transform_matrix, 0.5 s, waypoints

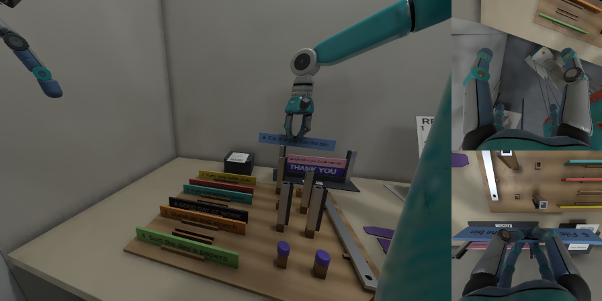R 330 -585 198, 1 1 -100, 95 -30 0, 6, tips 0 -9 123, 9 0 123, 0 11 122, -11 0 123. L 418 6 325, 0 0 -100, 0 -100 0, 126, tips 0 73 123, 73 0 123, 0 -73 123, -73 0 123. Base. Head -46 17. Camera 141 -67 310, 66 -68 -30, -72 -70 0
right matrix: 0.298 0.954 0.009 0.330 0.954 -0.299 0.013 -0.585 0.015 0.005 -1.000 0.198; gripper: 0.006; thumb: 0.000 -0.009 0.123; index: 0.009 0.000 0.123; middle: 0.000 0.011 0.122; ring: -0.011 0.000 0.123
left matrix: 1.000 0.000 -0.002 0.418 0.000 -1.000 0.000 0.006 -0.002 0.000 -1.000 0.325; gripper: 0.126; thumb: 0.000 0.073 0.123; index: 0.073 0.000 0.123; middle: 0.000 -0.073 0.123; ring: -0.073 0.000 0.123
base: 0.000 0.000 0.000
head: -0.800 0.302

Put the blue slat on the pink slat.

right matrix: 0.299 0.954 0.022 0.305 0.954 -0.299 0.012 -0.721 0.018 0.018 -1.000 0.196; gripper: 0.000; thumb: 0.000 0.005 0.115; index: -0.009 -0.001 0.111; middle: -0.002 -0.007 0.111; ring: 0.010 -0.001 0.111
left matrix: 1.000 0.000 -0.001 0.419 0.000 -1.000 0.000 0.006 -0.001 0.000 -1.000 0.325
